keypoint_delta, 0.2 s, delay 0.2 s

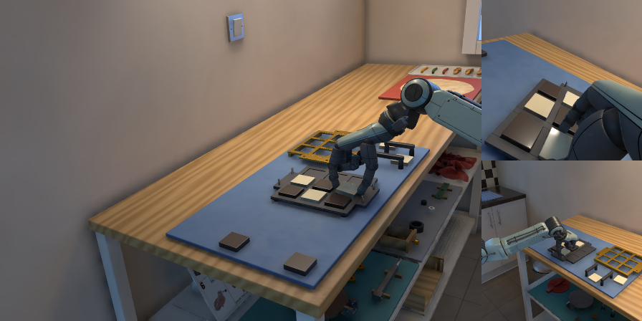R 215 511 1002, -19 97 -16, -83 -7 56, 28, tips 20 23 149, 19 87 150, 8 54 78, -13 50 69. Camera 559, -4 39 92, 100 9 0

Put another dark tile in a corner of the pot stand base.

R470473483504499496496499501t500498500i500505500m500499506r500499506
